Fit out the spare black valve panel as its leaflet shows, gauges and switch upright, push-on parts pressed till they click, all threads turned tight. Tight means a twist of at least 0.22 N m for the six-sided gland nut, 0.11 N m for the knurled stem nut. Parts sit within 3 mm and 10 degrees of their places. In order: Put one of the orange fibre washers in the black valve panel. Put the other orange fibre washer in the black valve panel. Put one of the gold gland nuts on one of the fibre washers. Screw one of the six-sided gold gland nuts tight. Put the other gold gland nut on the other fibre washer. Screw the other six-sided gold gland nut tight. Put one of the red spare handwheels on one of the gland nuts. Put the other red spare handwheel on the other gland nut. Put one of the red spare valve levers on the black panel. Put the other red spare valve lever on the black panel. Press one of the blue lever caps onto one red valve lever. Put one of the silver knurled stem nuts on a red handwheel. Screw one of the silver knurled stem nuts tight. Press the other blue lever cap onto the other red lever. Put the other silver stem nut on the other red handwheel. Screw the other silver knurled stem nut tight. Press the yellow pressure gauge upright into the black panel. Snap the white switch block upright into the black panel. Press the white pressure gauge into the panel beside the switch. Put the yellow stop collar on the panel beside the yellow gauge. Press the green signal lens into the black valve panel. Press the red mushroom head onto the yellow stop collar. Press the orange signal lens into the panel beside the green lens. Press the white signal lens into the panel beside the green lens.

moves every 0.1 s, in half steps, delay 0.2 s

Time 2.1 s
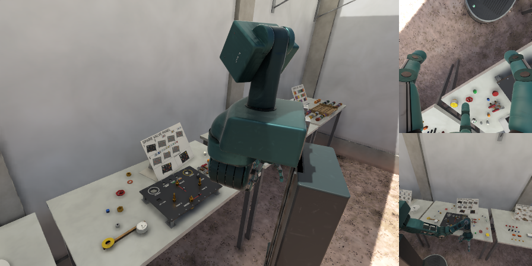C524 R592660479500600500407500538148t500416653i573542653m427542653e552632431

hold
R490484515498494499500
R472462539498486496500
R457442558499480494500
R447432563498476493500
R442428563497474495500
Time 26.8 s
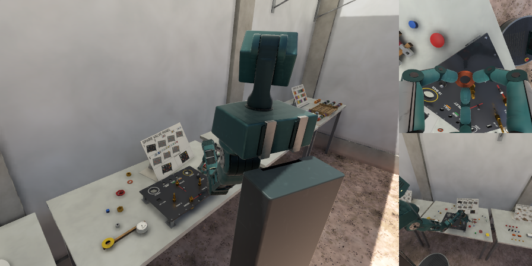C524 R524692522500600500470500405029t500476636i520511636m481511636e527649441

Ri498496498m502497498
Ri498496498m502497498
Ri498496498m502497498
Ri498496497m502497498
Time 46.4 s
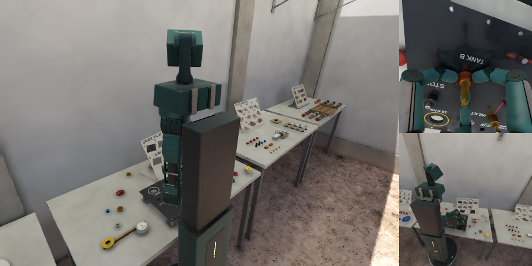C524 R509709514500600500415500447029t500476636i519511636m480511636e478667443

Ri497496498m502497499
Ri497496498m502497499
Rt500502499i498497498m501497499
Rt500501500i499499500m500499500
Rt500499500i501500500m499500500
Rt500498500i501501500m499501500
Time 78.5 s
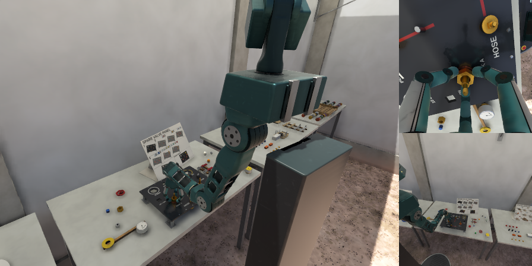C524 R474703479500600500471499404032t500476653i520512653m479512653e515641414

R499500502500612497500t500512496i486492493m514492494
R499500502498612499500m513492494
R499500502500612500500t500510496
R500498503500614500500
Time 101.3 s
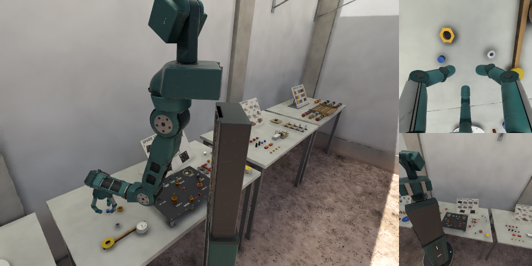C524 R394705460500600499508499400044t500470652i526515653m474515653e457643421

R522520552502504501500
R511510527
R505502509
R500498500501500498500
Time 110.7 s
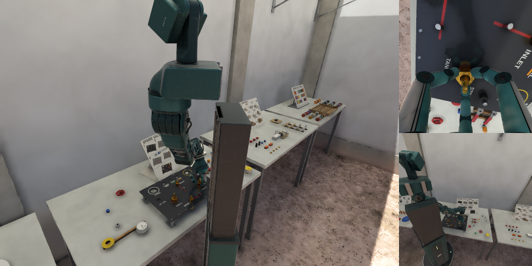C524 R509703514501600501450500587025t500478652i518510652m482510652e489627466

R500502500499414502500t500498500i501501500m498501500
R498502499500390500500t500498500i501501500m498501500
R498500499500386500500t500496500i504502500m495503500
R498500499500386500500t500495500i504503500m495503500
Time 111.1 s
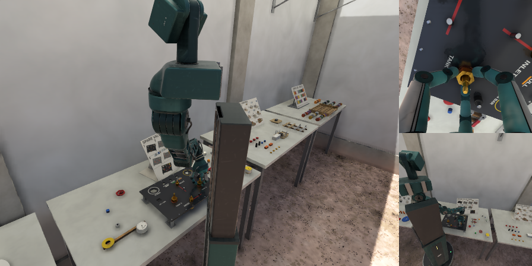C524 R509703515500600500417500555031t500475652i521512653m480512652e486632460

R501500498500386500500i504502500
R501500498502386501500t500499500i502501500
R501500498502386501500t500501500
R498500499503388500500
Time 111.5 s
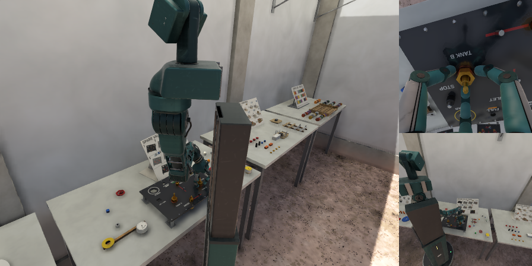C524 R509703514499600499403499475041t500471652i525514653m475514652e484640445

R498500499503396500500t500501500i498499500m502499500
R500500500503434500500t500504500i496497500m504497500
R502500501502484501500t500504500
R500502500500538503500t500504500i495497500m504497500
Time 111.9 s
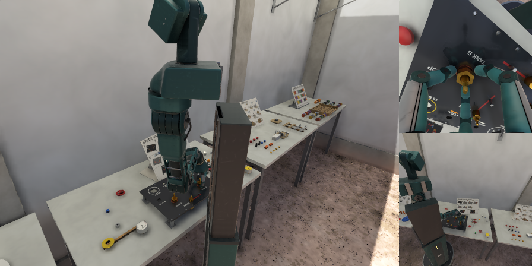C524 R509703514501600500442500419038t500473652i523513653m477514653e485643436

R499502502500580500500t500504500i495497500m504497500
R499500502500604500500t500502500i495497500m505497500
R499500502500610500500t500503499i495497498m505497498
R499500502498612499500t500507497i490494495m509495495
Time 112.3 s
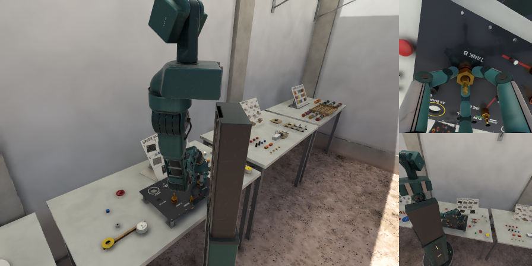C524 R509703514499600500411500455030t500476653i520511653m480512653e484642441

R499500502498612499500t500511495i486492492m514492492
R502500501498612499500
R502498501499612502500m512493494
R500498500499612502500t500509496
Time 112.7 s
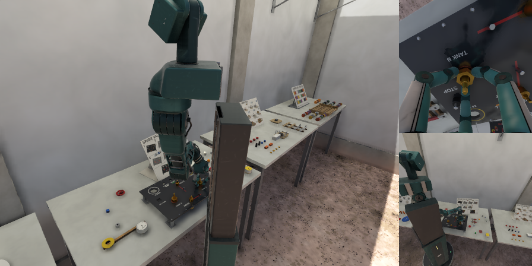C524 R509703514500600501406500534027t500478652i519511652m481511652e485635455

R500498500499610502500t500508497i489493494m510494495
R500498500497578500500t500503499i495497498m504497498
R500498500497534500500t500499500i501500500m499500500
R500498500499474502500
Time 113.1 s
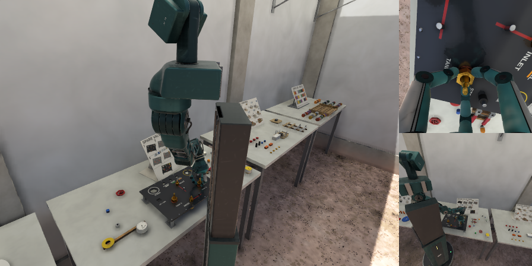C524 R509703514501600500452500588028t500477652i519511652m481511652e490626468

R500500500500420503500t500499500i501501500m499501500
R498500499500392500500t500498500i501501500m498501500
R500500497500386500500t500497500i503502500m497502500
R500500497500386500500i503502500m497502500
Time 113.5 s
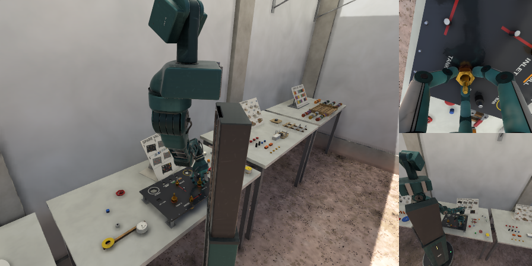C524 R509703515500600500419500558032t500475652i521512653m480512652e487631461

R498500499501386498500m497502500
R498500499501386498500t500499500i502501500
R500500497502388501500
R501500498502388501500
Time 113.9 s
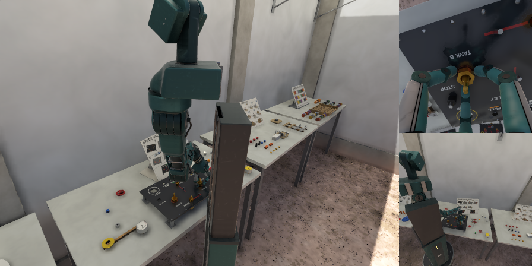C524 R509703514500600499402500479038t500473652i524514653m476514652e484640446

R500500500503392500500i499499500
R502500501503426500500t500504500i495497500m504498500
hold
R498502499500528500500t500504501i495497500
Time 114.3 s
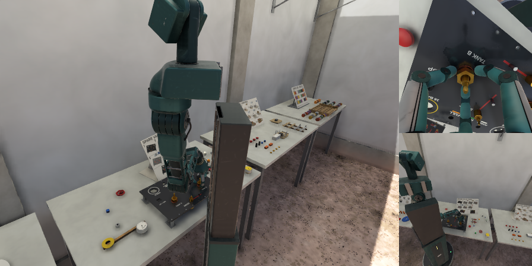C524 R509703514500600500441500420037t500473652i523513653m476514652e485643436

R498502499500576500500t500504500i495497499m504498500
R497502500500602500500t500501500i498499499m501499500
R499502502500610500500t500505497i493496496m506496497
R499502502500612500500t500509496i488493494m511493495
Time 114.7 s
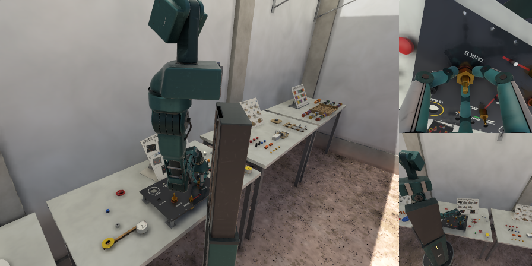C524 R509703514500600500413500451031t500476653i520512653m479512653e484642440

R499500502500612500500t500511495i486492493m513492493
R499498502499612502500t500510496m513493494
R499498502499614502500
R500498503497614500500
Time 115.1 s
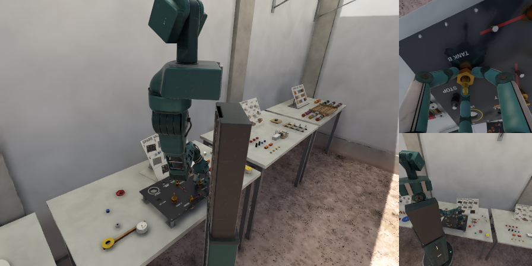C524 R509703514500600501404500529028t500477652i519511652m480511652e485636454

R500498503497612500500m511493495
R500498500497586500500t500504499i494496498m505497498
R500498500499546502500t500499500i500500501m499500500
R500498500499488502500i501500500
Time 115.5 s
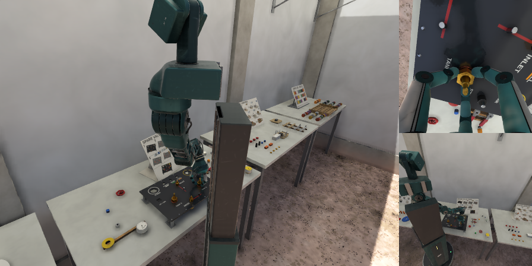C524 R509703514500600500446500584028t500477652i519511652m480511652e488628465

R500500500500430500500t500499500i501501500m499501500
R500500500500396500500t500498500i501501499m498501500
R498500499500386500500i502501499
R498500499500386500500t500498500i503502500m498501500
